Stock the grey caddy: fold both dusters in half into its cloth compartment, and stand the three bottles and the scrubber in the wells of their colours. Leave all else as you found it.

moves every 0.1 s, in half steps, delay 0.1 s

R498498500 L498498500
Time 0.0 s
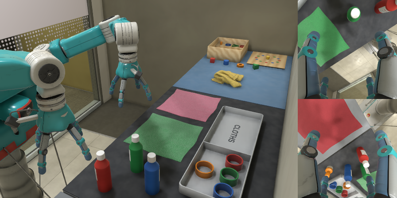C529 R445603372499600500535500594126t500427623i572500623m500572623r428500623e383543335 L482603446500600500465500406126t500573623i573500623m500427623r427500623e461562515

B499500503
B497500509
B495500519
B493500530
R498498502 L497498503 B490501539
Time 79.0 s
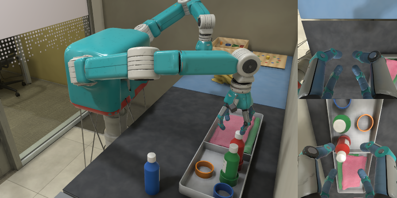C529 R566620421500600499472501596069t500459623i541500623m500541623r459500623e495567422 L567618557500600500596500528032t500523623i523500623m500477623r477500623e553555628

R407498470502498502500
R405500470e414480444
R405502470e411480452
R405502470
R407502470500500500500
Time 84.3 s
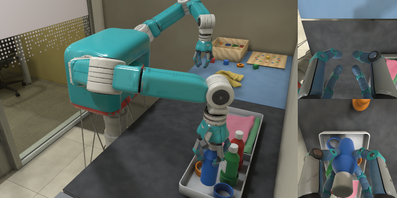C529 R544628392499600501471499596040t500472622i522500622m500525622r468500623e473567404 L567618557500600500596500528032t500523623i523500623m500477623r477500623e553555628

R538514494
R520510496
R508504498i466500477r540500476
hold
hold
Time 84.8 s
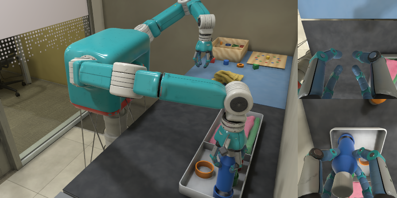C529 R554632390500600501471499596040t500472622i522500622m500525622r468500623e484573409 L567618557500600500596500528032t500523623i523500623m500477623r477500623e553555628

hold
R496498501
R496502499
R496506499
R496508501
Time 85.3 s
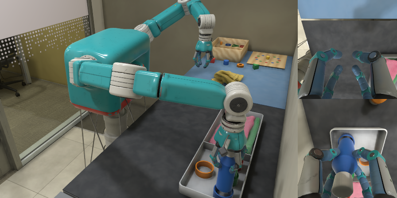C529 R554633390500600500471500596040t500472622i522500622m500525622r468500623e484573409 L567618557500600500596500528032t500523623i523500623m500477623r477500623e553555628

R498508500
R498508500
R498508500
R498508500
R498508500
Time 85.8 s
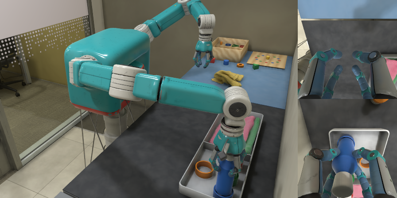C529 R554636390500600500471500596040t500472622i522500622m500525622r468500623e484575409 L567618557500600500596500528032t500523623i523500623m500477623r477500623e553555628

R498508500
R498508502
R498506502
R498506500
R498508500
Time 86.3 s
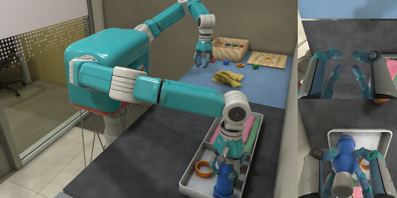C529 R554639390500600500471500596040t500472622i522500622m500525622r468500623e484576408 L567618557500600500596500528032t500523623i523500623m500477623r477500623e553555628

R498508500
R498508500
R498508500i466500478m499463476
R498508500
R498506502
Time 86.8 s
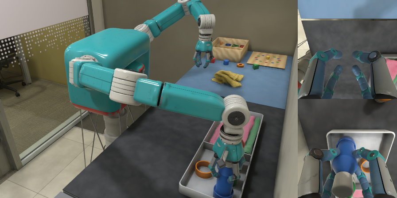C529 R554642390500600500471500596040t500472622i522500622m500525622r468500623e484578408 L567618557500600500596500528032t500523623i523500623m500477623r477500623e553555628

hold
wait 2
Rt500515494i481500491m499479491r523500491
R498498500t500499500i499500500m500499500r501500500
Rt500499500i501500500m500501500r499500500
Rt500498500i502500500m500502500r498500500
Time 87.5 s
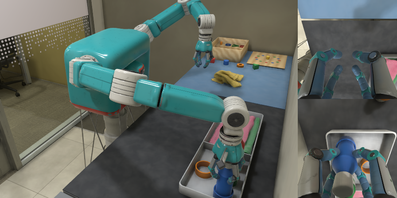C529 R554643390500600500471500596043t500470622i523500622m500526623r467500623e484578408 L567618557500600500596500528032t500523623i523500623m500477623r477500623e553555628

Rt500497500i503500500m500503500r497500500
Rt500497500i503500500m500503500r497500500
hold
R498492500t500501500i505500500m500503500r502500500
R498478500t500501500i506500500m500503500r503500500
R498458500t500500501
